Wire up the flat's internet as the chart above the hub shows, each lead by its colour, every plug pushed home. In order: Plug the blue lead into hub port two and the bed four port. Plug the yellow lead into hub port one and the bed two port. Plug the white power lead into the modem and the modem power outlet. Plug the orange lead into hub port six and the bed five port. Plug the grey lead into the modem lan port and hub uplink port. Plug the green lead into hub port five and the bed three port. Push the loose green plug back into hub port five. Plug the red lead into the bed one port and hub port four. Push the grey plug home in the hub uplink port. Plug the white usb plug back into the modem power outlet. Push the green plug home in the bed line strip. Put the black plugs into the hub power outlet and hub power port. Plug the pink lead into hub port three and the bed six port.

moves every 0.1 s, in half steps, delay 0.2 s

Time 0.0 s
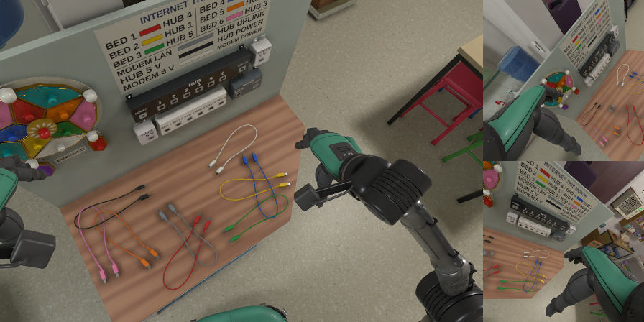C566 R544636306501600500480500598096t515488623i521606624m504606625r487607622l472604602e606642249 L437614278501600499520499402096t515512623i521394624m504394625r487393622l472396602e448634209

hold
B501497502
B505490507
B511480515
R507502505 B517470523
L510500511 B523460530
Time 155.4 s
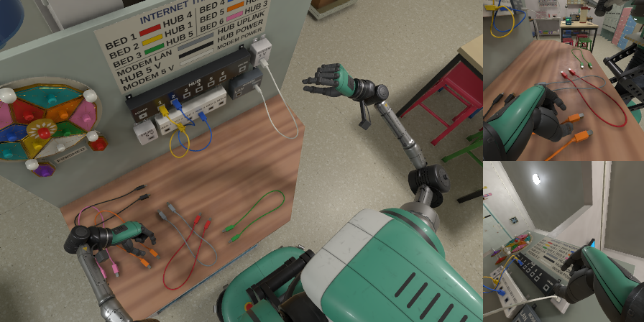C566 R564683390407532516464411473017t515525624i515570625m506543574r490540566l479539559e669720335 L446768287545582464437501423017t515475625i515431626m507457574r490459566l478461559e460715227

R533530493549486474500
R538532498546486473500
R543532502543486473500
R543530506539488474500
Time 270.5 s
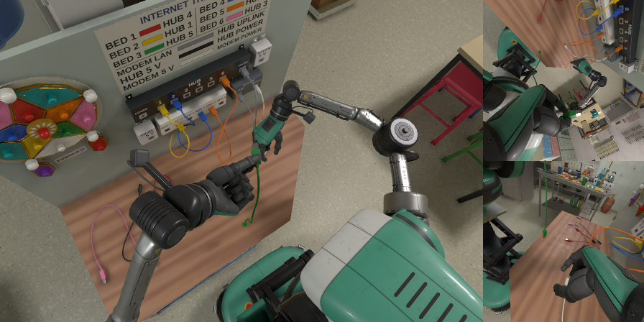C566 R544731357523593472418503443017t515524625i515569625m507543574r490540566l478539560e628691357 L516634309578500562500400500001t516464624i516442626m507455562r490457556l478458551e463669224

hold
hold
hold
Lt502486496
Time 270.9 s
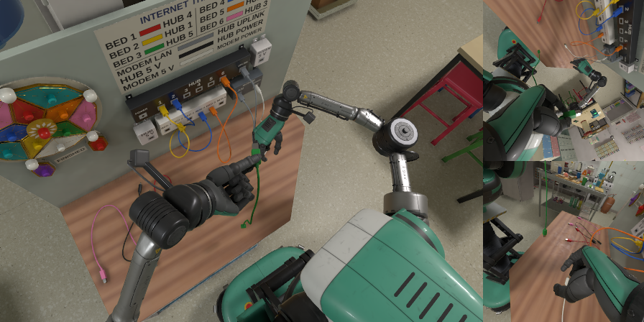C566 R544731357523593472418503443017t515524625i515569625m507543574r490540566l478539560e628691357 L516634309578500562500400500001t516464624i516442626m507455562r490457556l478458551e463669224

hold
hold
hold
hold
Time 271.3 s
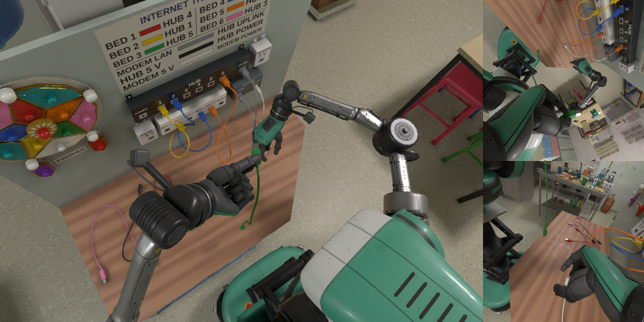C566 R544731357523593472418503443017t515524625i515569625m507543574r490540566l478539560e628691357 L516634309578500562500400500001t516464625i516442626m507455562r490457556l478458551e463669224

hold
hold
hold
hold
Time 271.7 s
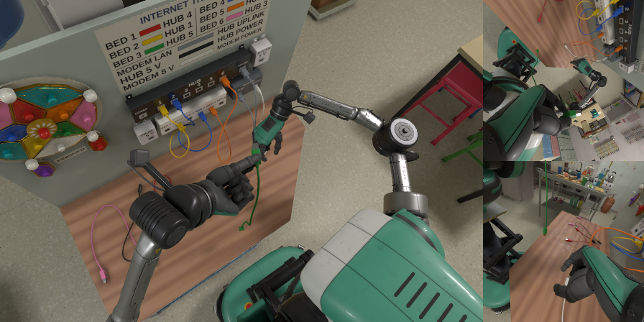C566 R544731357523593472418503443017t515524625i515569625m507543574r490540566l478539560e628691357 L516634309578500562500400500001t516464625i516442626m507455562r490457556l478458551e463669224

hold
hold
hold
hold
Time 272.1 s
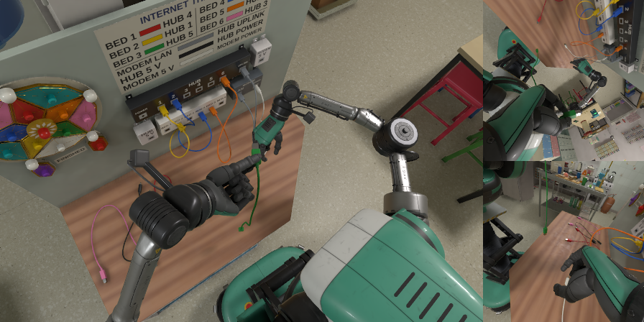C566 R544731357523593472418503443017t515524625i515569625m507543574r490540566l478539560e628691357 L516634309578500562500400500001t516464625i516442626m507455562r490457556l478458551e463669224

hold
hold
hold
hold
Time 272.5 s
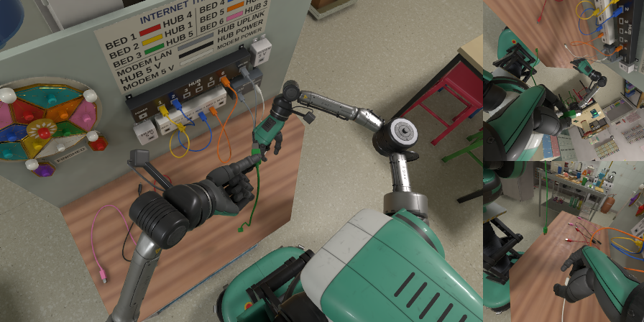C566 R544731357523593472418503443017t515524625i515569625m507543574r490540566l478539560e628691357 L516634309578500562500400500001t516464625i516442626m507455562r490457556l478458551e463669224

hold
hold
Lt503486495
hold
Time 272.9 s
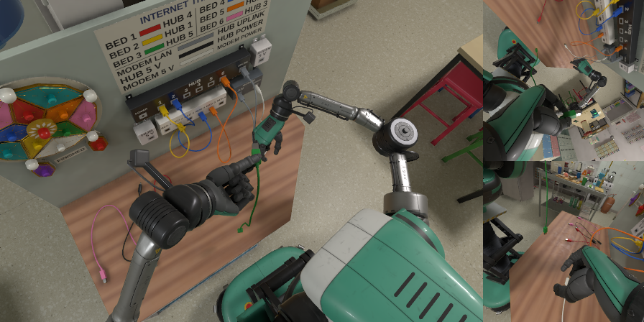C566 R544731357523593472418503443017t515524625i515569625m507543574r490540566l478539560e628691357 L516634309578500562500400500001t516464625i516442626m507455562r490457556l478458551e463669224

hold
hold
hold
R512500488
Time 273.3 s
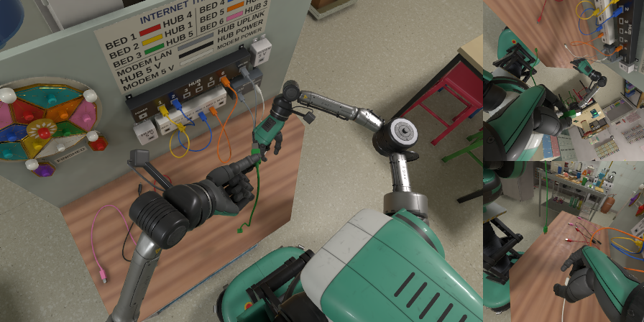C566 R544731357523593472418503443017t515524625i515569625m507543574r490540566l478539560e628691357 L516634309578500562500400500001t517464624i516442626m507455562r490457556l478458551e463669224

R525500478
R536500468
R543498461
R546498457
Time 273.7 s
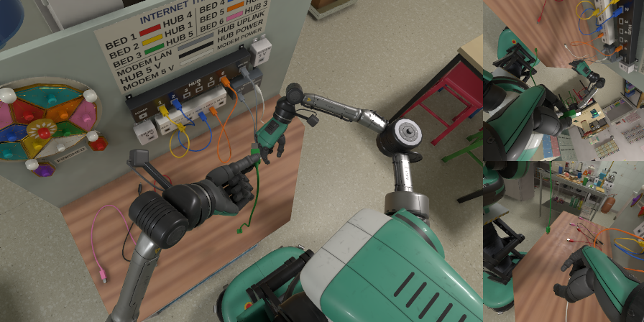C566 R548731353523593472418503443017t515524625i515569625m507543574r490540566l478539560e633692356 L516634309578500562500400500001t517464624i516442626m507455562r490457556l478458551e463669224

R548498456
R548500456
R548500456
R548500456
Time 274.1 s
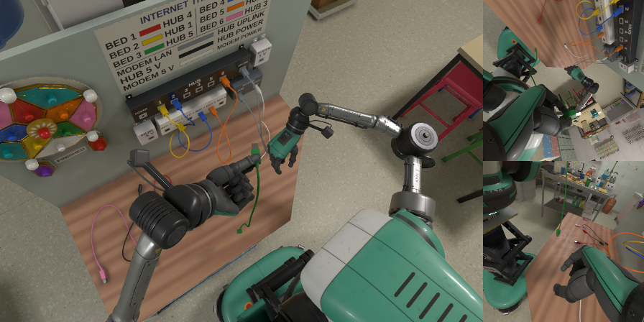C566 R558731344523593472418503443017t515524625i515569625m507543574r490540566l478539560e645692353 L516634309578500562500400500001t517464624i516442626m507455562r490457556l478458551e463669224

R544500459
R520502473493496509500
R494506487487494522500
R479510495481494535500e511516494
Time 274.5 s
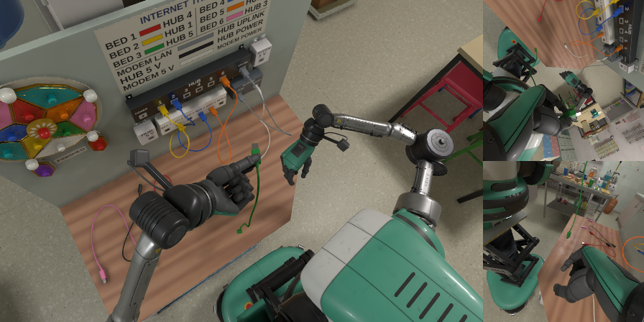C566 R566731336521593471418500443017t515524625i515569625m507543574r490540566l478539560e655693350 L516634308578500562501400500001t517464624i516442626m507455562r490457556l478458551e463669224

R477510495476496542500
R477510495475498548500
R477512493473502551500
R474516492471506551500
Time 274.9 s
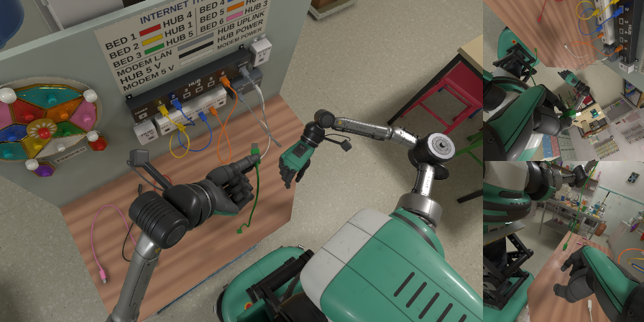C566 R560733334495590457425468442017t515524625i515569625m507543574r490540566l478539560e658698348 L516634309578500562500400500001t517464624i516442626m507455562r490457556l478458551e463669224

R470516490471512549500
R468518489472520545500
R468518487472528541500
R465520483473536536500
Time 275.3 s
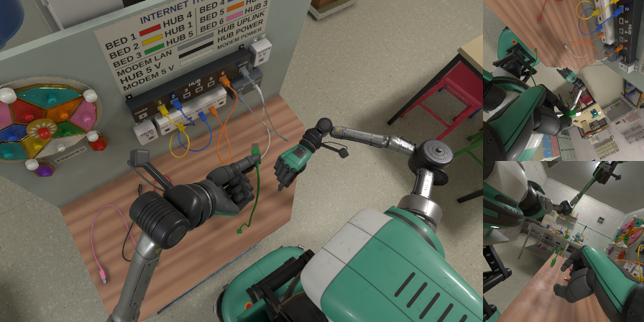C566 R553735332462572442438434458017t515524625i515569625m507543574r490540566l478539560e661705345 L516634309578500562500400500001t517464624i516442626m507455562r490457556l478458551e463669224

R461520482474542528500
R458520478476548518500
R454518475479550505500
R451516471484550488500
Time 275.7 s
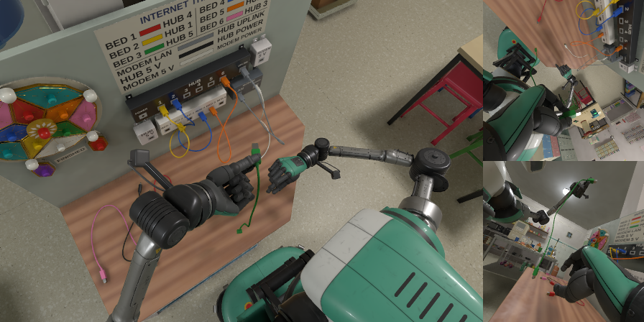C566 R543739328433551447446417489017t515524625i515569625m507543574r490540566l478539560e665712342 L516634309578500562501400500001t517464624i516442626m507455562r490457556l478458551e463669224

R449514469488546472500
R451514467492536459500
R451510469495524452500
R456504474497512454500e446474543
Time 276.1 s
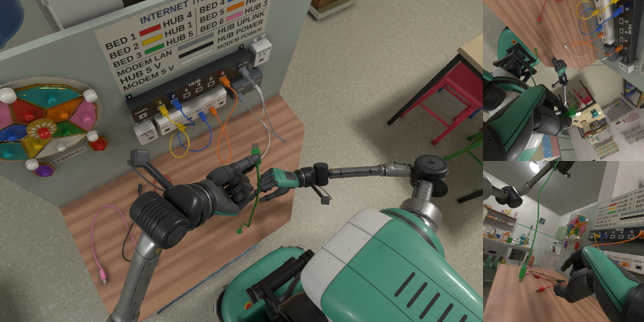C566 R533743323428559464432428516017t515524625i515569625m507543574r490540566l478539560e665717340 L516634309578500562501400500001t517464624i516442626m507455562r490457556l478458551e463669224

R463504479499504456500e438462548
R468506476501496455500e426452548
R466508475503488451500e408434550
R464508475502482449500
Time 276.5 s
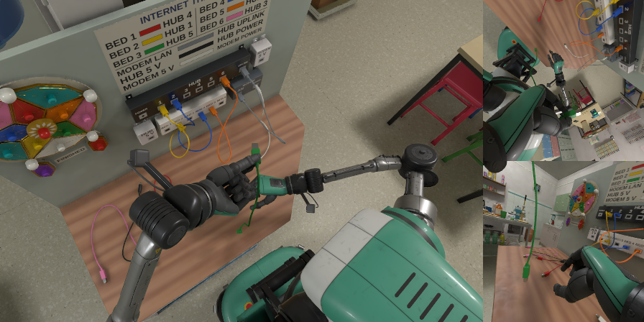C566 R525746318449579466414454520017t515524625i515569625m507543574r490540566l478539560e652710349 L516634309578500562500400500001t517464624i516442626m507455562r490457556l478458551e463669224

R466508473502474449500
R471506472501470453500
R478504473498468462500
R484502472498472470500
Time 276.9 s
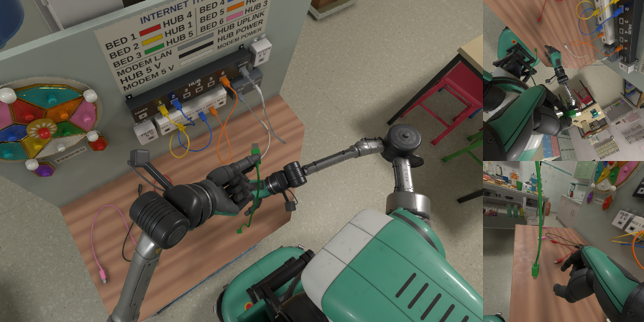C566 R520748312487592462401487503017t515524625i515569625m507543574r490540566l478539560e630697356 L516634309578500562500400500001t517464624i516442626m507455562r490457556l478458551e463669224

R489502469497478480500
R496502470498486488500
R499502482
hold
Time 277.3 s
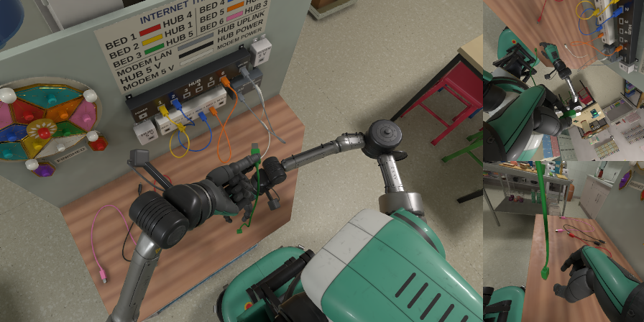C566 R518749306509591460401503487017t515524625i515569625m507543574r490540566l478539560e618696357 L516634309578500562500400500001t517464624i516442626m507455562r490457556l478458551e463669224

R500500500500500500500
hold
hold
hold
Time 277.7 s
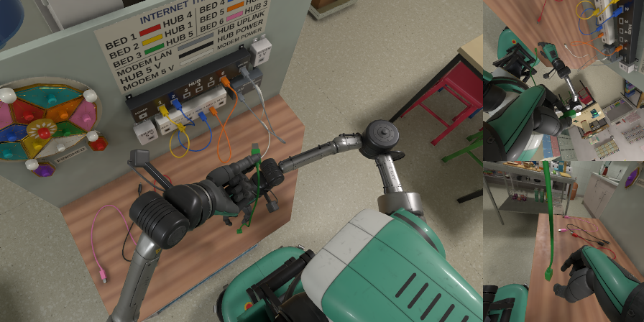C566 R518749305509591460401504486017t515524625i515569625m507543574r490540566l478539560e617696356 L516634309578500562501400500001t517464624i516442626m507455562r490457556l478458551e463669224

R508498485500500498500
R516496471501500496500
R513498468
R508500473500498498500t500504500i500497500
Rt500506500i500495500
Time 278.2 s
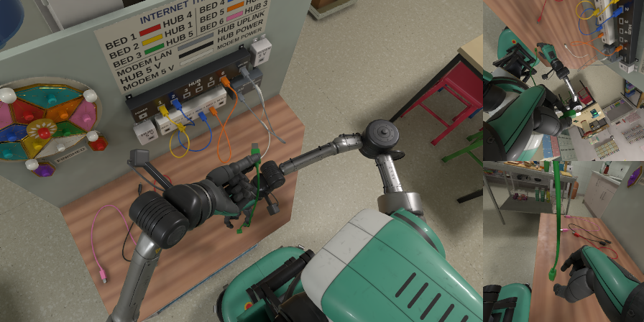C566 R520749302511591461401506486017t515524625i515569625m507543574r490540566l478539560e617695356 L516634309578500562500400500001t517464624i516442626m507455562r490457556l478458551e463669224

R503500495t500506500i500495500
Rt500505500i500495500
Rt500505500i500495500
Rt500505500i501495500 Lt501487496
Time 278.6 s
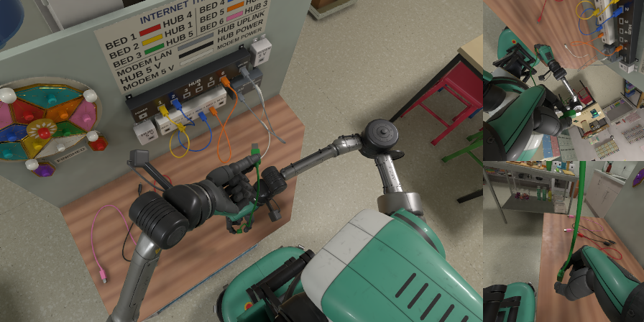C566 R521749299512591460401506485009t515530625i515564626m507543574r490540566l478539560e616695356 L516634309578500562500400500001t517464624i516442626m507455562r490457556l478458551e463669224

Rt500505500i501494500
Rt500506498i501493498
Rt501517493i502483493m500500497r500501498l501501498
Rt503527488i505474487r500500497
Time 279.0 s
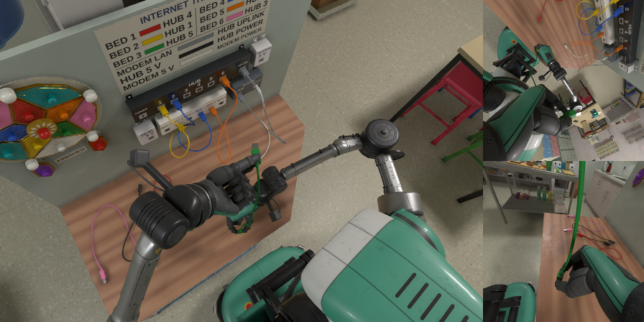C566 R521749299512591460401506485004t515533625i516561626m507543574r490540566l478539560e616695356 L516634309578500562500400500001t517464625i516442626m507455562r490457556l478458551e463669224

Rt504530487i506473487m500500497l501500497
Rm500500497r500500497l501500497
Rm500500497r500500497
Ri505473487m500500497r500500497l500500498
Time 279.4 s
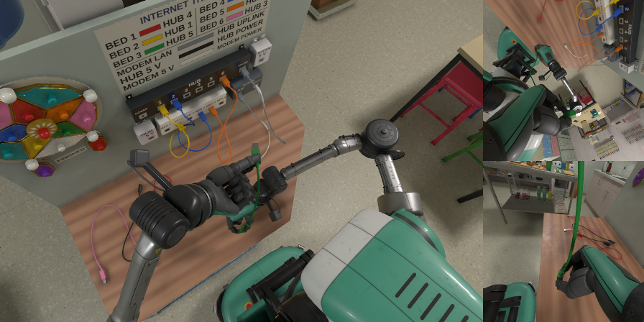C566 R521749299512591460401506485002t515534624i516559625m507544571r490540564l479539557e616695356 L516634309578500562500400500001t517464625i516442626m507455562r490457556l478458551e463669224

Rm500500497r500500497l500500498
hold
Rm500500497r500501497l500501498
hold
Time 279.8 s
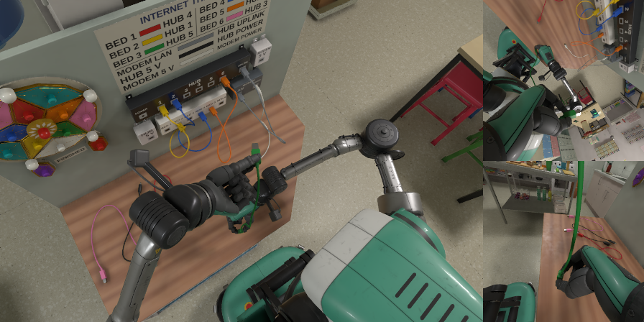C566 R521749299512591460401506485002t515534624i517559625m507544567r490540560l479540554e616695356 L516634309578500562500400500001t517464625i516442626m507455562r490457556l478458551e463669224

Rm500500497r500501498l500501498 L498502500
L491522507498494498500
L485548520497488494500
Rt505529487m500501499r500501499l500501499 L480568541497482492500
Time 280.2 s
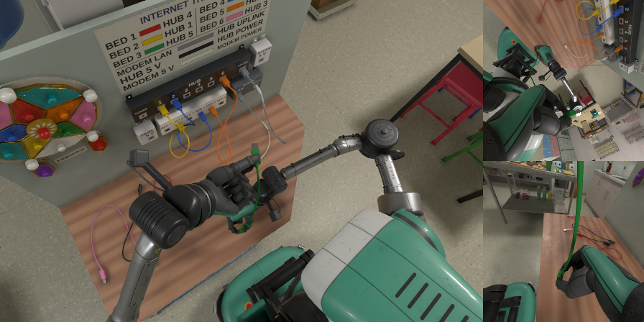C566 R521749299512591460401506485002t515535624i517559625m507544564r490541557l478541552e616695356 L515636309577500563500400500001t517464625i516442626m507455562r490457556l478458551e462670223

L479578562495478495500
L482580580495478497500
Rr500502499 L485578587495478497500t502483494i502518493e497512519
Re498490500 L486576593497478496500t502480493i503521491e500506528
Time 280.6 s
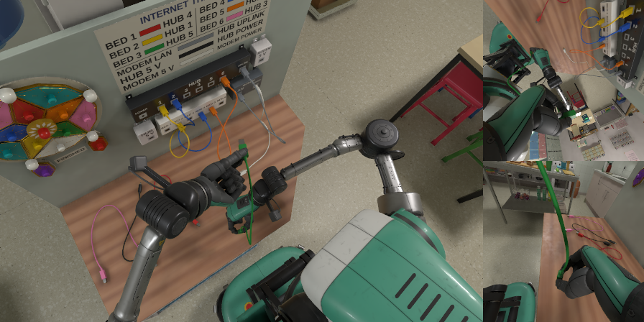C566 R521749299512591460401506485002t515535624i517559625m507545563r490542556l478542551e616695356 L511651321568499574496400503001t517464625i516442626m507455562r490457556l478458551e460676223

L488572593498478498500t503477491i505523489
R500498498 L488572595498480500500t503475490i505526488
L488572595498480502500t503472488i505528486
L488572597499480504500t504471487i506529485
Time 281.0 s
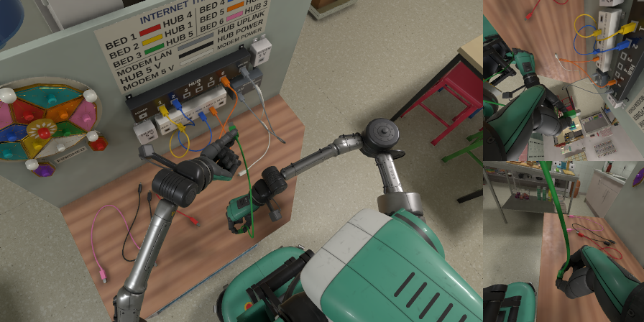C566 R521749299512591460401507485002t515535624i517559625m507545563r490543556l478542551e616694357 L507667341556500583494400504000t517464625i516443625m507455562r490457556l478458551e460677230

R500498502502500502500 L488570597499482506500
R507490507511498506500 L488568597501482508500t503471487
R512482514522494511500 L486566595501484508500e519498562
R514474524533488517500 L483556588503486508500e521500558
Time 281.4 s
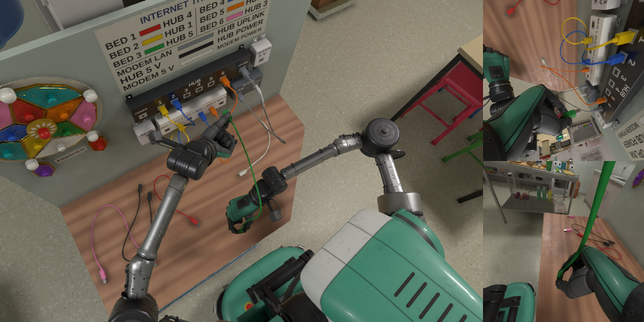C566 R521748300510592463401505485002t515535624i517559625m507545563r490543556l478542551e617693357 L504682362545502589497400504000t517464625i516443625m507455562r490457556l478458551e463679243

R511468535542486522500 L479542578503488510500
R504464540546486523500t503529487i504472486 L477526562
R496460543548486523500 L477512548501496504500
R488458544548486523500 L484502527
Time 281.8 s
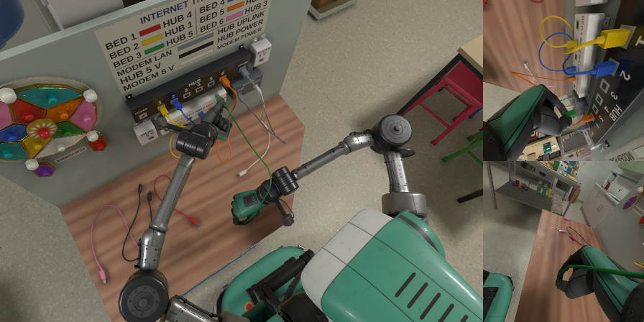C566 R523742308498600491403496476002t515535624i517559625m507545563r490543556l478542551e622686356 L500692378539503592502400502000t517464625i516443625m507455562r490457556l478458551e467679254

R485454545550486523500 Lt502474489i505526487
R483448545550486523500 L500496500t501481493i504520492
R480444543550488523500e509468493 Lt500487496i502514495
R478442542550488523500e507468493 Li500515494
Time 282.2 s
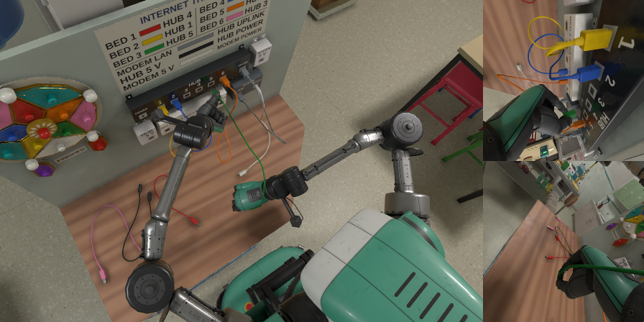C566 R519733319481595525407491464002t514535624i517559625m507545563r490543556l478542551e625680355 L498692382538503593503400502000t517464625i519443626m507455562r490457556l478458551e468680257

R478438540550490523500 Lt503487495i496516493
R477434538552490523500 Lt505486495i501515494
R479434536550492523500
R480436529546492521500 Lt503484495i502513495
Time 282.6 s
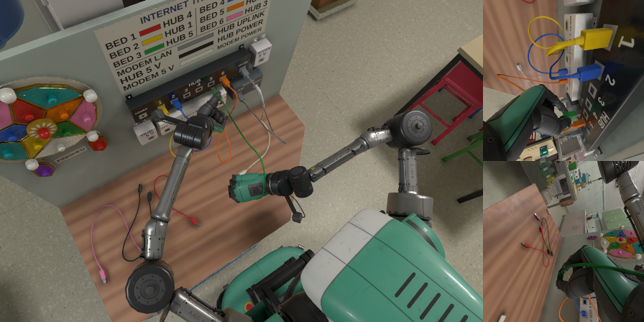C566 R514719328464576554412491453002t514535624i517559625m507545563r490543556l478542551e626675354 L498692382538503593503400502001t516465625i516443625m507455562r490457556l478458551e468680257

R482442525541494518500
R480454527528496512500e495488495
R480468527515498508500e497490496 Lt500486496
R487484520507500503500e500492498
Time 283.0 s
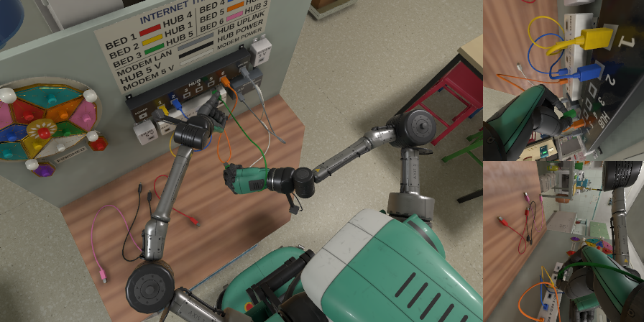C566 R509706335453552571415495447002t514535624i517559625m507545563r490543556l478542551e627672353 L498692382538503593503400502001t518464625i516442626m507455562r490457556l478458551e468680257

hold
hold
hold
hold
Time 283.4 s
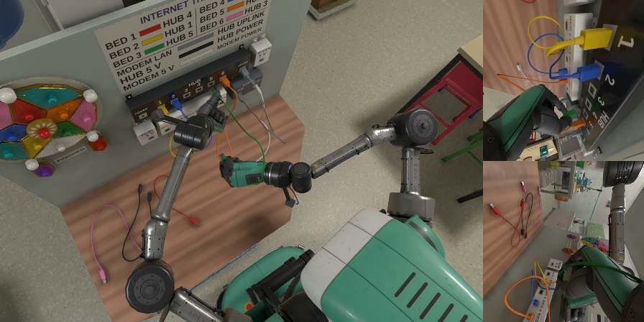C566 R507704338452550572415495447002t514535624i517559625m507545563r490543556l478542551e626671352 L498692382538503593503400502001t517465625i516442626m507455562r490457556l478458551e468680257

hold
L500496502505500503500
L499492504507502509500
L499490506508502511500
L499490506507502509500
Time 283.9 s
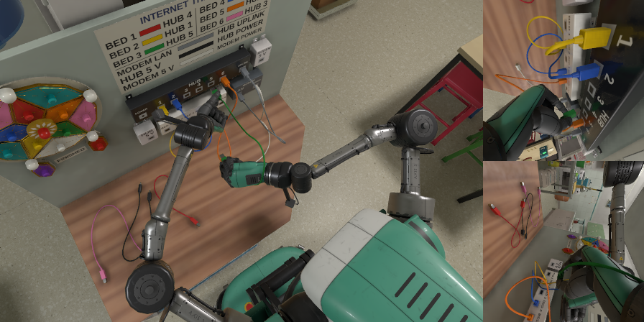C566 R507704338452550572415495447002t514535624i517559625m507545563r490543556l478542551e626671353 L498691382538502592505400500001t517465625i516442626m507455562r490457556l478458551e468680257

L501494504507502505500
hold
hold
L500494500498502502500
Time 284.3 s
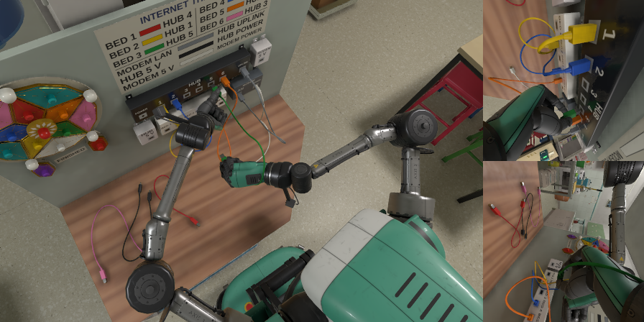C566 R507704338452550572415495447002t514535624i517559625m507545563r490543556l478542551e626671353 L498690383539500592510401495001t517465625i516442626m507455562r490457556l478458551e468680257

L501490504
Lt500485495i503515495
hold
hold
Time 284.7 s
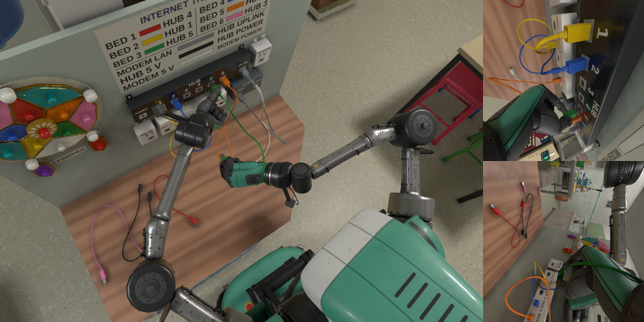C566 R507704338452550572415495447002t514535624i517559625m507545563r490543556l478542551e626671352 L498689384540501592511401496001t517465625i516442626m507455562r490457556l478458551e469679258

R500498498
hold
hold
L501502496495502495500
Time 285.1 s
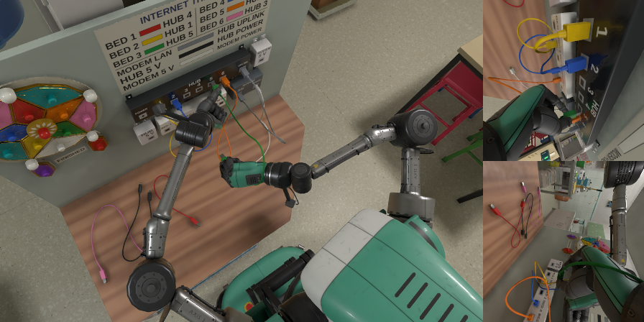C566 R507704338452550572415495447002t514535624i517559625m507545563r490543556l478542551e626671352 L498689384540501592511401496001t517464625i517442626m507455562r490457556l478458551e469679258

L501506494488502488500
L499504496490502489500
L500500498
hold
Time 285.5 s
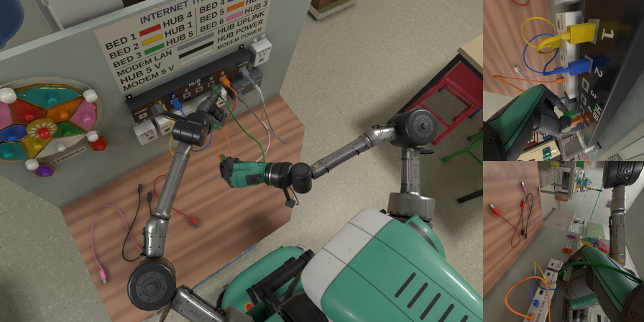C566 R507704338452550572415495447002t514535624i517559625m507545563r490543556l478542551e626671352 L498690383541503591505400501001t517464625i517442626m507455562r490457556l478458551e469680259

hold
L500498500498498500500
L498498502495496497500
L499498504
L497498507498498498500
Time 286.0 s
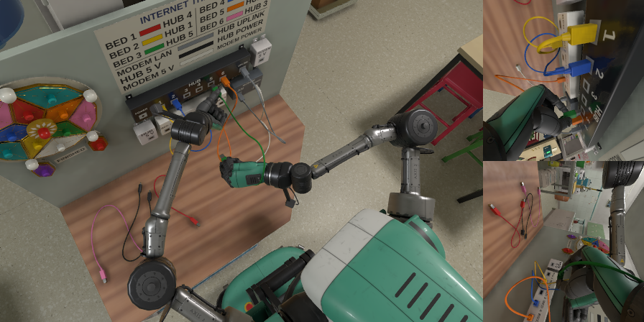C566 R507704338452550572415495447002t514535624i517559625m507545563r490543556l478542551e626671352 L498690383541504591504400502001t517464625i517442626m507455562r490457556l478458551e469680259

L495500509
L493498509
L493500509
L493498509t502485495i501516494
